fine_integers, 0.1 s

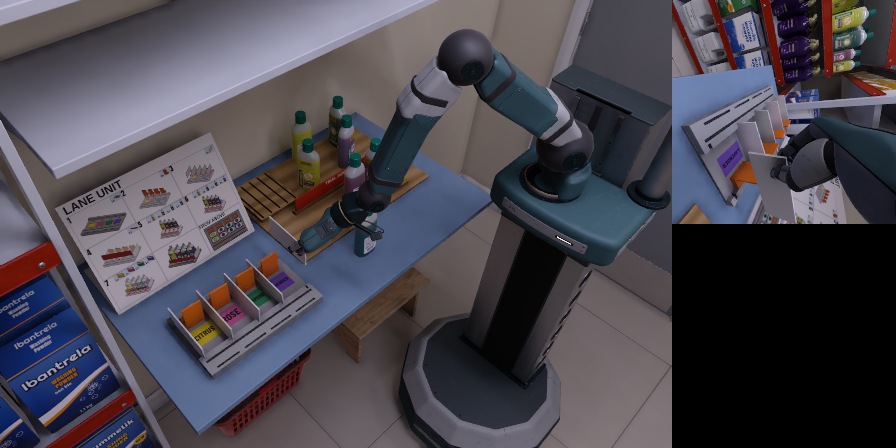R 512 -352 1011, 6 -61 -79, 100 2 6, 0, tips 16 42 123, 21 54 125, 6 54 125. Base. Camera 1068 343 2022, -48 -50 -72, -72 69 1
51211,-35222,101071,18180,18226,-5664,0,1603,4157,12333,2085,5375,12530,589,5356,12494,0,0,0

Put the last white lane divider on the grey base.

51927,-34208,100557,18105,18263,-5439,0,2235,8044,9932,1888,2535,10907,474,3761,11496,-3,0,-4
